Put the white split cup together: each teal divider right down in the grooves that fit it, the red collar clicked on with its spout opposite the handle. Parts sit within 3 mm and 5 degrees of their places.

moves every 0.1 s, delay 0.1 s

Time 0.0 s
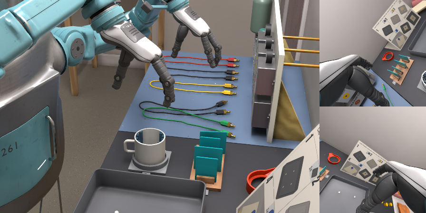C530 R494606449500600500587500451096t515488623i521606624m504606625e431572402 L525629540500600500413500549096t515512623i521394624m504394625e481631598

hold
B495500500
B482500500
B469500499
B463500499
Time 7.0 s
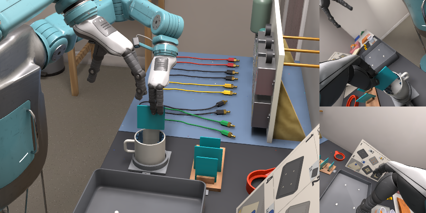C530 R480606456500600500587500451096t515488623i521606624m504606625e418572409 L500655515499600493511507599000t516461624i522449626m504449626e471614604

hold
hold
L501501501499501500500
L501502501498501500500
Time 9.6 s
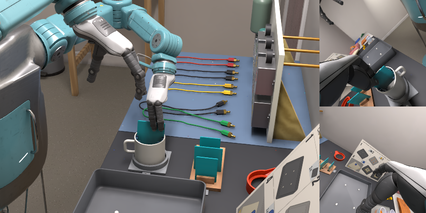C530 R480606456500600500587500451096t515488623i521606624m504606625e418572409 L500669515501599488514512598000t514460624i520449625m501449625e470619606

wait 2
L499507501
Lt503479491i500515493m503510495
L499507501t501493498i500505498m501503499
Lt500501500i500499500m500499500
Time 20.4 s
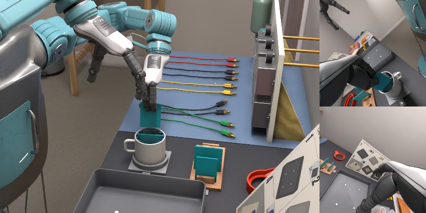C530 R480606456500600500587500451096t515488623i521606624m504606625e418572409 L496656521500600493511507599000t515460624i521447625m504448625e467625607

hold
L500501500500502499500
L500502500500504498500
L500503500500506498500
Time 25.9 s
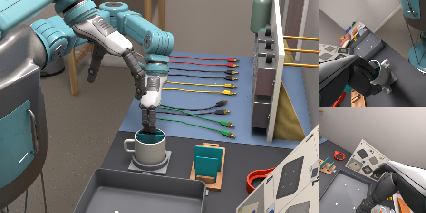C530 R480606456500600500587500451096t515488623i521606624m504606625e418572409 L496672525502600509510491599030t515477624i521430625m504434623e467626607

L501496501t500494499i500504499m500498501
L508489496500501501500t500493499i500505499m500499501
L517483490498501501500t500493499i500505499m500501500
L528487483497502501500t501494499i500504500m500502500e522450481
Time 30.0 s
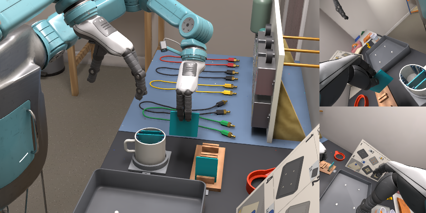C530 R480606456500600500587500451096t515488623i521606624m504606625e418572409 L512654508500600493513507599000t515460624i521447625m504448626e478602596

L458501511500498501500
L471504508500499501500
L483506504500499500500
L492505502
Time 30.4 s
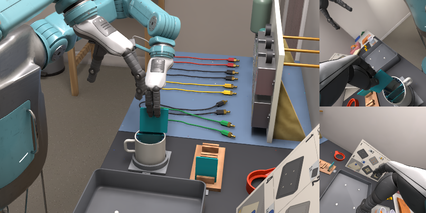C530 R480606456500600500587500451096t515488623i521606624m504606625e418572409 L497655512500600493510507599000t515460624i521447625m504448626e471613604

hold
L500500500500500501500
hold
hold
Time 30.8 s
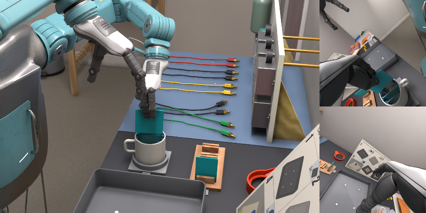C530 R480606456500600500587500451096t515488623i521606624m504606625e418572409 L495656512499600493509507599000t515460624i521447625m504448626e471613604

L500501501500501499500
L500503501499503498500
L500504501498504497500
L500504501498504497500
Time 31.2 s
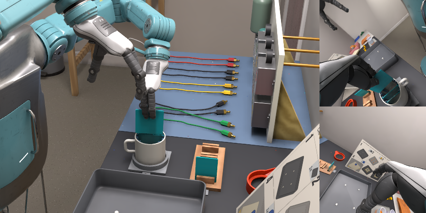C530 R480606456500600500587500451096t515488623i521606624m504606625e418572409 L495656512501600492512508599000t515460624i521447625m504448626e471615605

L500505500
L499507500
L499507500
L500507500
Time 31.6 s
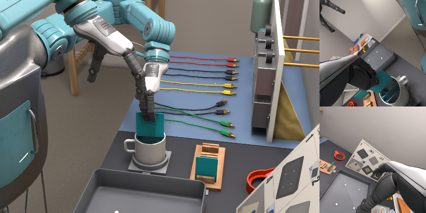C530 R480606456500600500587500451096t515488623i521606624m504606625e418572409 L495659512503599490515509598000t515460624i521447625m504448626e470616605

hold
hold
hold
Lt502478491i498515493m501509495
L500502500t503473487i498519491m501511494
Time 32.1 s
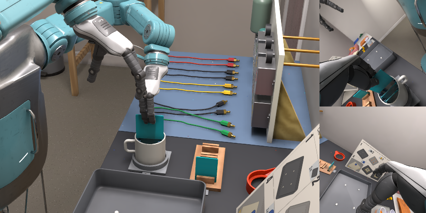C530 R480606456500600500587500451096t515488623i521606624m504606625e418572409 L495660512503599490515509598000t515460624i521447625m504448626e470616605

L500505500
L500508500t503473487
L500512501
L500517501
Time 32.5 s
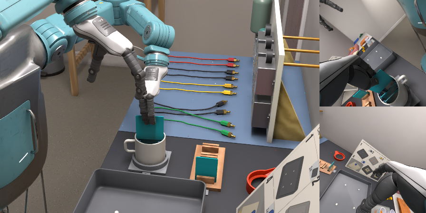C530 R480606456500600500587500451096t515488623i521606624m504606625e418572409 L495661512503599490515509598000t515459624i521447625m503448625e470617605

L501522501
L501525501
L501523501
L500519501
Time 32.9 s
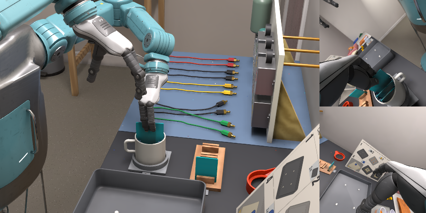C530 R480606456500600500587500451096t515488623i521606624m504606625e418572409 L495668512503599490515509598000t515459624i521447625m503448625e471617605

L500513501
hold
L501506501
hold
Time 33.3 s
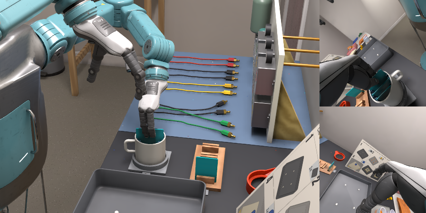C530 R480606456500600500587500451096t515488623i521606624m504606625e418572409 L495671512503599490515509598000t515459624i521447625m503448625e471617605

Lt501480492i499515494m501508496
Lt500493498i500505498m501503499
Lt500501500i500499500m500499500
L501503501t500501500
L500499501t500502500i500498500m500498500
L500490501502500500500t500502500i500498500m500498500
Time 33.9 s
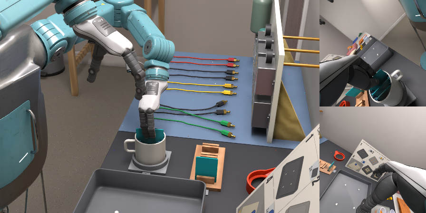C530 R480606456500600500587500451096t515488623i521606624m504606625e418572409 L495671512503599490515509598000t515461624i521445626m503446625e471617605

L500483501504499500500t500506500i500494500m500493500
L500481502507498501500t500511500i500486500m500491499
L500484505509497501500t500514500i500483499m501487499
L500490509510496501500i500489499m501489500
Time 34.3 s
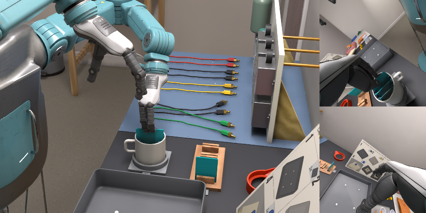C530 R480606456500600500587500451096t515488623i521606624m504606625e418572409 L495664514502600498513502599016t515468624i521436626m503439625e472612603

L500496511510497501500t500506500i500496499
L500499508507498501500i500501500
L500502504
L500506502501500500500
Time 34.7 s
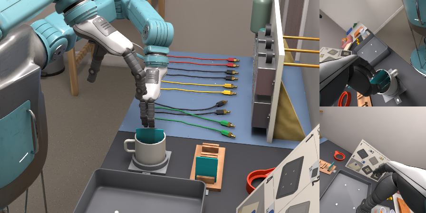C530 R480606456500600500587500451096t515488623i521606624m504606625e418572409 L495663518501600510509490599032t515477624i521429625m504430625e472610603

L500508501501500500500
L500511500
L500515500
L500519501i500498501
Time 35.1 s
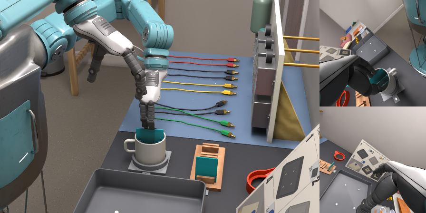C530 R480606456500600500587500451096t515488623i521606624m504606625e418572409 L495665518501599510509490599031t515477624i521432624m504431625e473610602

L501521501
L501521501m500498501
L500520502i500496502m500497501
L500515502i500495502
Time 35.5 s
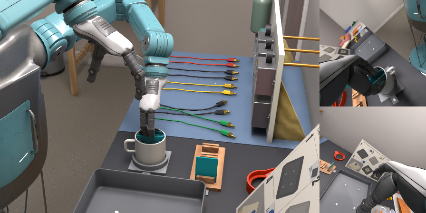C530 R480606456500600500587500451096t515488623i521606624m504606625e418572409 L495672517501600510509490599030t515477624i521432624m504431625e473611602

hold
Li501492502m500496502
Lm500495502
L500510503t500498500i500497502m500499501
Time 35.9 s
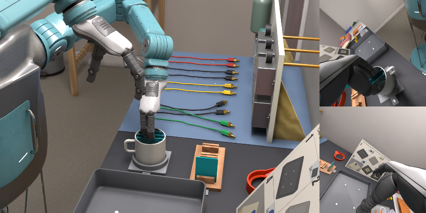C530 R480606456500600500587500451096t515488623i521606624m504606625e418572409 L495672517501600508509492599029t515477624i521434624m504432624e473611602

L500505503t500497500i500498501
L501498502t501488498i500504500m500502500
L508491496501501500500t502479494i500512497m500507498
L517484488498501500500t502477493i500515496m500509498
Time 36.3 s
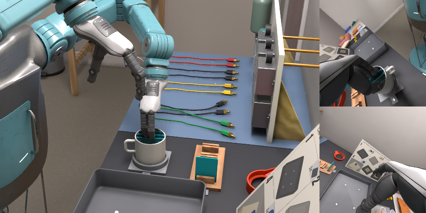C530 R481606457500600500587500451096t515488623i521606624m504606625e418572409 L497670517501600510510490599016t516467623i521437624m504433625e474609601

L528487480497502500500t501486495i500510497
L536495474496503500500t499514505i500491503m500497502
L540499470495503501500i500489503
L541500469494503501500t499516505
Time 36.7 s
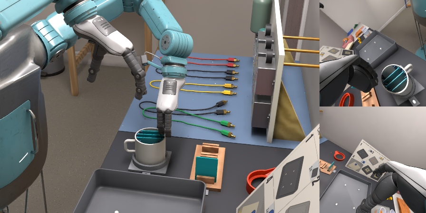C530 R480606456500600500587500451096t515488623i521606624m504606625e418572409 L510667506500600504513496599014t516466623i521438625m504436625e483599588

L541500470494503500500
L540501472494503500500
L535503475494502500500
L528506480495502500500
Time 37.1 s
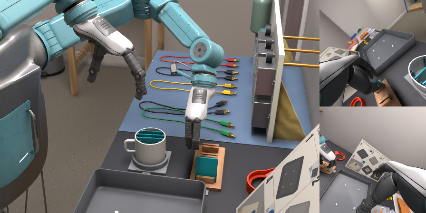C530 R480606456500600500587500451096t515488623i521606624m504606625e418572409 L527667493498600496518505598024t515473625i521434625m504434625e493601573

L518509488
L509510494
L503506498
L501502500
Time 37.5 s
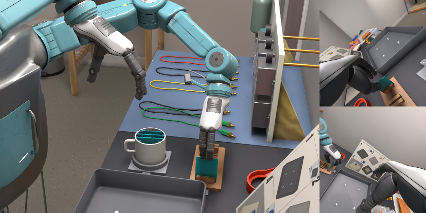C530 R480606456500600500587500451096t515488623i521606624m504606625e418572409 L532671490498600493519507598024t515473625i521434625m504434625e496604568

hold
hold
L500505500t500495500i500502500m500503500
L500510500t500493500i500504500m500505500
L500513500i500504500m500505500
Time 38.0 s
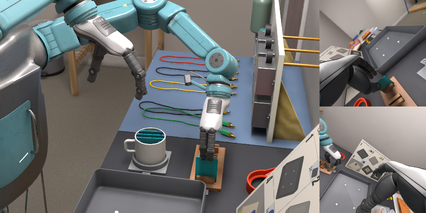C530 R480606456500600500587500451096t515488623i521606624m504606625e418572409 L532672490499600493519507598021t515471625i521435625m504435626e496605568

L500513500t500494500i500505500m500506500
L500511500t500495500i500505500m500506500
L500508500t500495500i500505500m500506500
Lt500495500i500505500m500506500
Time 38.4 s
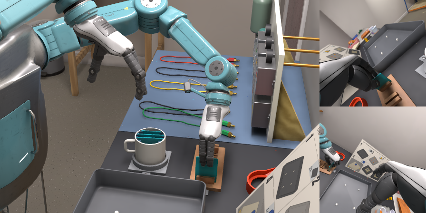C530 R480606456500600500587500451096t515488623i521606624m504606625e418572409 L532677490498600493519507598007t516464625i521440625m504442626e497607567

Lt500494500i500505500m500506500
Li500505500
Lt500499499i500505500m500501499
Lt500494498i500502499m500503498
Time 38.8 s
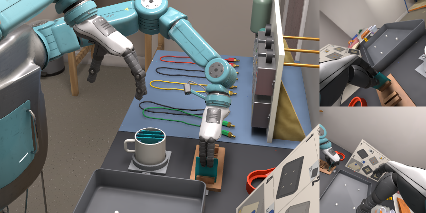C530 R480606456500600500587500451096t515488623i521606624m504606625e418572409 L532677490499600493519507598000t516461626i521445626m504446627e497607567

Lt501488495i499505497m500505497
L500500500t501482493i499507496m500507497
L500495500t502482493i499509496
L500487500
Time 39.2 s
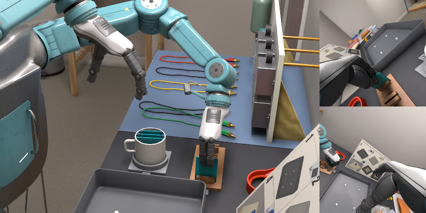C530 R480606456500600500587500451096t515488623i521606624m504606625e418572409 L532677490498600493519507598000t515459624i521446625m504446626e497607567

L500477500m501508496
L500469500
L498461501t501484494
L493458503
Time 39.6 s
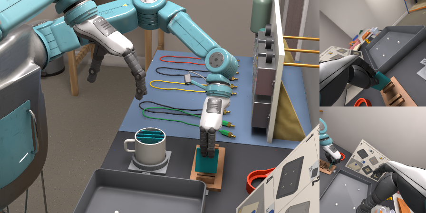C530 R480606456500600500587500451096t515488623i521606624m504606625e418572409 L532667490499600493519507598000t516459624i521446625m504447626e495602569

L479466510500499500500
L466479517500497500500
L459491520500497500500
L457498521500497501500
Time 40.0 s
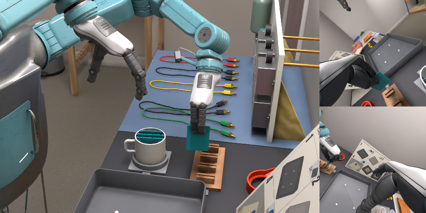C530 R480606456500600500587500451096t515488623i521606624m504606625e418572409 L521654495500600493516507598000t516459624i521446625m504447626e487597581

L456500521500497501500
L457500521500497501500
L461500518500497501500
L468501515500498501500
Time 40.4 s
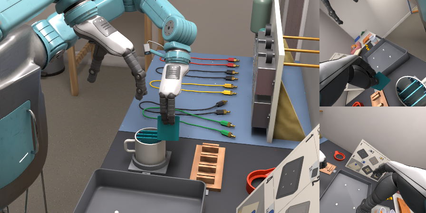C530 R480606456500600500587500451096t515488623i521606624m504606625e418572409 L503654504500600493511507599000t516459624i521446625m504447626e477603597

L479504510500499500500
L488506506
hold
hold
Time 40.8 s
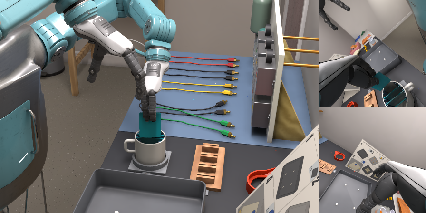C530 R480606456500600500587500451096t515488623i521606624m504606625e418572409 L495656508500600493510507599000t516459624i521446625m504447626e474609601

L500500500
hold
L500501500
L500502500500502500500
L500503501501503500500
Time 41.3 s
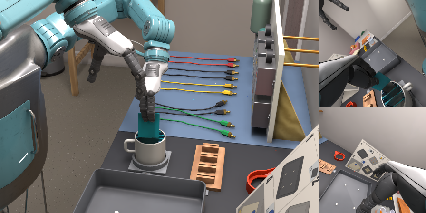C530 R480606456500600500587500451096t515488623i521606624m504606625e418572409 L495656508500600493510507599000t516459624i521446625m504447626e474609601

L500503501501505500500
L501504501500506499500
L501505500
L500506500
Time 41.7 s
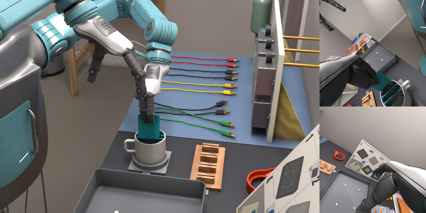C530 R480606456500600500587500451096t515488623i521606624m504606625e418572409 L495657508500600493517507598000t516459624i521446625m504447626e475608600

L499507500
L500507500
L500505500
hold
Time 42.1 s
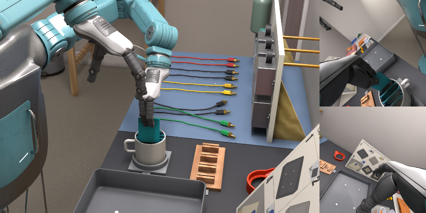C530 R480606456500600500587500451096t515488623i521606624m504606625e418572409 L495660508500600493517507598000t516459624i521446625m504447626e475609600

hold
hold
Lt502476490i499514494m500509496
Lt502471487i499517492m500511495
L500503500t503471486i499518491m501511494
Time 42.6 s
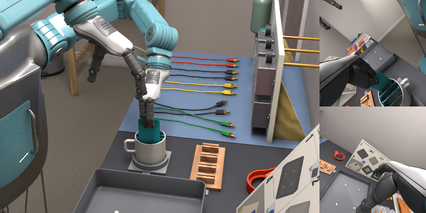C530 R480606456500600500587500451096t515488623i521606624m504606625e418572409 L495660508500600493517507598000t515458624i520446625m504447626e475609600

L500506500m501511494
L500511501
L500515501
L500519500
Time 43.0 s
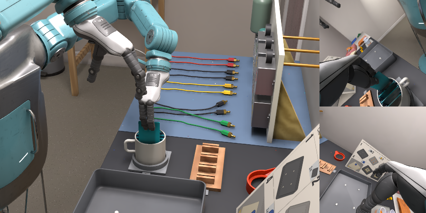C530 R480606456500600500587500451096t515488623i521606624m504606625e418572409 L495664508500600493517507598000t516458624i521446625m503447626e475609600

L500521500
L500520501
L500515501
L500510501
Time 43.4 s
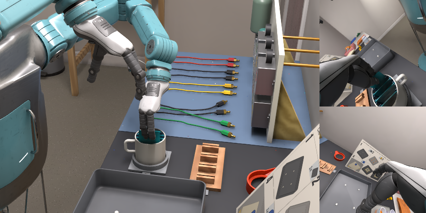C530 R480606456500600500587500451096t515488623i521606624m504606625e418572409 L495670508500600493517507598000t516458624i521446625m503447626e476610600

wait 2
L500502500
Lt501478490i499514494m501508496
Lt500492497i500505498m501503498
L500503500t500501500i500499500m500499500
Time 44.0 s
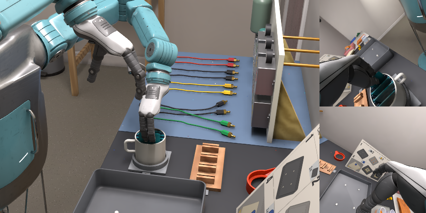C530 R480606456500600500587500451096t515488623i521606624m504606625e418572409 L495671508500600493517507598000t515459625i521446625m503447626e476610600

L500502500t500501500i500499500m500499500
L500499501501500500500t500501500i500498500m500498500
L500491501502500500500t500502500i500498500m500498500
L500484500503499500500t500506500i500494500m500493500
L500482502505497500500t500512500i500488500m500489500
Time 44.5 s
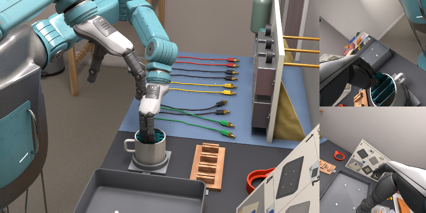C530 R481606456500600500587500451096t515488623i521606624m504606625e418572409 L495669509500600495517505598003t515461625i521443625m503444626e476609599

L499485506508496499500t500515499i500485500m501488499
L499490509509496499500i500490500m501490499
L499495511509496500500t500506500i500496500m501494500
L499500508506497500500
